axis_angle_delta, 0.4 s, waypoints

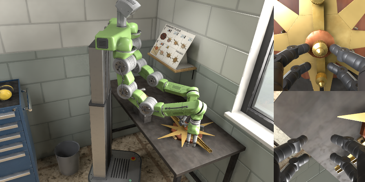R 521 -368 940, 0 0 -100, 18 98 0, 38, tips 18 -27 146, 18 27 146, -18 27 147, -18 -26 146. L 533 -107 888, -1 0 -100, -89 -45 1, 32, tips 19 24 146, 18 -24 146, -18 -22 146, -18 22 146. Base. Camera 240 -1457 1864, -5 88 -48, 100 8 5

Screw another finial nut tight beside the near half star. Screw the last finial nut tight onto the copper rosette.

right gripper: 3.8; thumb: 0.0 0.0 0.0; index: 0.0 0.0 0.0; middle: 0.0 0.0 0.0; ring: 0.0 0.0 0.0
left position: -0.7 -0.7 0.0; rotation: 0.00 0.00 1.00 32.6; gripper: 3.2; thumb: 0.0 0.0 0.0; index: 0.0 0.0 0.0; middle: 0.0 -0.2 0.0; ring: 0.0 0.1 0.0
base: 0.0 0.0 0.0
